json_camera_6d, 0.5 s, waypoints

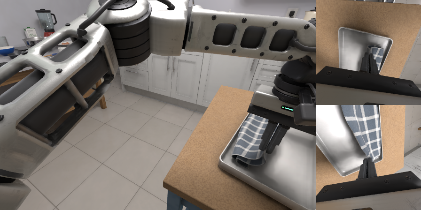R 373 10 462, -17 62 76, -72 -61 34, 2. L 235 87 334, 0 85 52, -75 -35 56, 2. Base. Head 28 31. Camera 326, 0 -85 -52
{"right": {"position": [0.373, 0.010, 0.462], "rotation": [-0.672, 0.495, -0.551, -0.722, -0.605, 0.336], "gripper": 0.002}, "left": {"position": [0.235, 0.087, 0.334], "rotation": [-0.663, 0.388, -0.640, -0.749, -0.349, 0.564], "gripper": 0.002}, "base": [0.000, 0.000, 0.000], "head": [0.484, 0.548]}

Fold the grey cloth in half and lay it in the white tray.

{"right": {"position": [0.405, 0.059, 0.462], "rotation": [-0.663, 0.415, -0.623, -0.711, -0.611, 0.349], "gripper": 0.005}, "left": {"position": [0.267, 0.138, 0.332], "rotation": [-0.662, 0.390, -0.640, -0.750, -0.347, 0.564], "gripper": 0.000}, "base": [0.000, 0.000, 0.000], "head": [0.484, 0.549]}
